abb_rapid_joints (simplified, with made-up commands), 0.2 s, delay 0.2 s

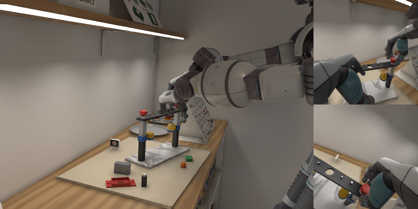R joints 86 20 -82 112 40 -108 101, 619 77 1060, -1 0 -100, 94 -34 -1, 39, tips 21 28 153, 34 88 155, 9 88 154. L joints 50 78 -52 116 98 -31 14, 584 279 1044, -6 -55 -83, -95 29 -12, 46, tips 22 -15 153, 22 -107 155, 8 -55 93. Torso joints 545. Base. Camera 303 1468 1327, 28 -94 -19, -95 -30 5
T_ROB_R: MoveAbsJ [85.7,20.0,-81.8,111.9,40.2,-108.3,101.3], v10, fine, tool0;
T_ROB_R: g_MoveTo 39.4;
T_ROB_R: Set_thumb [21.5,28.1,152.6];
T_ROB_R: Set_index [34.1,87.8,154.5];
T_ROB_R: Set_middle [9.3,88.1,154.0];
T_ROB_L: MoveAbsJ [50.1,78.3,-51.8,116.1,98.1,-31.3,14.0], v10, fine, tool0;
T_ROB_L: g_MoveTo 45.6;
T_ROB_L: Set_thumb [21.5,-14.6,153.4];
T_ROB_L: Set_index [21.9,-106.8,155.0];
T_ROB_L: Set_middle [8.2,-54.5,93.4];
Set_torso [544.6];
Set_base [0.0,0.0,0.0];

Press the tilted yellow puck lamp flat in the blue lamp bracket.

T_ROB_R: g_MoveTo 39.7;
T_ROB_R: Set_thumb [21.6,27.8,152.6];
T_ROB_R: Set_index [34.1,87.5,154.5];
T_ROB_R: Set_middle [9.2,88.2,154.0];
T_ROB_L: MoveAbsJ [44.1,80.3,-53.1,122.2,67.8,-18.2,53.9], v150, fine, tool0;
T_ROB_L: g_MoveTo 38.9;
T_ROB_L: Set_thumb [21.5,-18.4,153.4];
T_ROB_L: Set_index [21.9,-101.4,155.0];
T_ROB_L: Set_middle [8.5,-53.9,94.0];
Set_base [-0.1,0.0,0.0];
